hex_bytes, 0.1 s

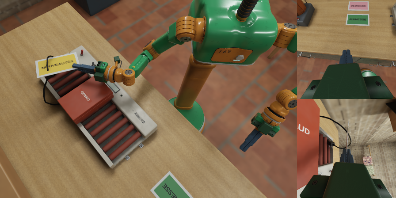R -275 721 488, -97 6 24, 0 -97 24, 1. L 387 762 170, -39 76 -52, -79 1 61, 0. Camera 892, 3 90 43, 100 -4 0

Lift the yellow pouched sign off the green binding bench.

7F07DC7E98677E9843FF0800800800800800800EFF
